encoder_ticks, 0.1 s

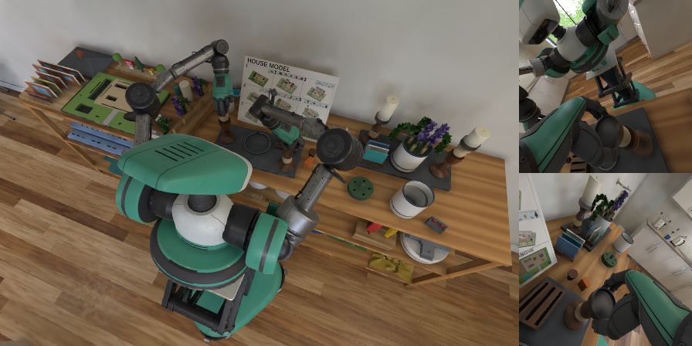R joints 143 21 -121 104 107 -103 153, 471 -130 965, 1 0 -100, 8 -100 0, 52, tips 15 14 124, 24 81 126, 6 81 125, -10 43 56, -22 42 51. L joints 125 30 -108 62 142 -114 -121, 519 172 1012, 1 -3 -100, 93 36 0, 52, tips 16 -12 124, 23 -80 125, 6 -78 125, -10 -43 56, -22 -42 51. Torso joints 172. Base. Camera -127 -265 1815, 45 20 -87, 37 -93 -2
3678,2288,666,3232,3270,874,3784,52,15,14,124,24,81,126,6,81,125,-10,43,56,-22,42,51,3469,2385,823,2753,3665,749,670,52,16,-12,124,23,-80,125,6,-78,125,-10,-43,56,-22,-42,51,172,0,0,2048

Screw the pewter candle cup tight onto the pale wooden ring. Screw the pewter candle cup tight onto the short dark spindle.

3677,2287,667,3228,3272,874,3785,37,20,40,119,22,66,124,6,68,123,-10,43,56,-22,42,51,3470,2380,822,2748,3659,740,661,37,13,-29,122,23,-69,124,6,-69,123,-10,-43,56,-22,-42,51,172,0,0,2048
